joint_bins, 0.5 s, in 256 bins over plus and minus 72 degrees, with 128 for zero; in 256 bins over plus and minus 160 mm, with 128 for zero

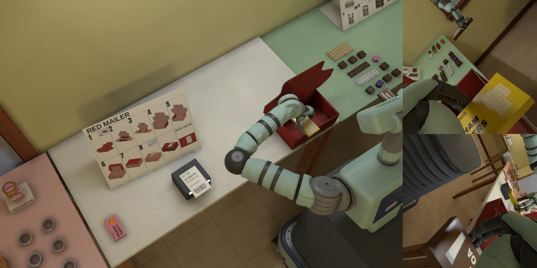R joints -33 68 50 130 144 -93 -52, 287 -378 908, 28 0 -96, 0 100 0, 53, tips 13 8 105, 18 73 105, 4 73 106. L joints 85 54 -62 119 113 -69 10, 412 15 927, 0 0 -100, 0 100 0, 53, tips 14 -9 104, 17 -74 106, 4 -74 105. Torso joints 173. Base. Camera -113 824 2404, 42 -26 -87, -55 -84 -1

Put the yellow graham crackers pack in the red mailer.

128 128 129 128 128 128 128 121 128 128 128 128 128 128 128 128 128 119 112 123 104 118 132 112 121 127 128 128 128 128 128 128 128 128 128 128 128 128
